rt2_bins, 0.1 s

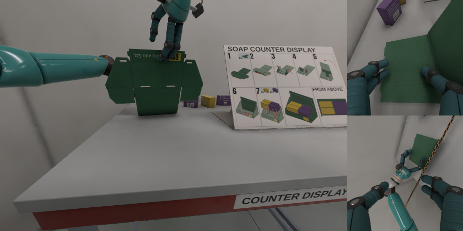R 583 105 245, 52 52 -68, -49 -48 -73, 66, tips 0 -42 146, 12 40 146, -12 41 146. L 713 178 28, 33 -60 -72, -94 -25 -23, 64, tips 0 41 145, 12 -40 147, -12 -40 147. Base. Head 7 19. Camera 195 11 160, 94 11 -32, 12 -99 0

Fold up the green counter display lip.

0 115 124 118 128 128 128 120 128 128 128 128 128 128 128 128 128 128 128 128 128 128 128 96 128 128 128 128 128 128 128 128 128 128 128 128 128 128
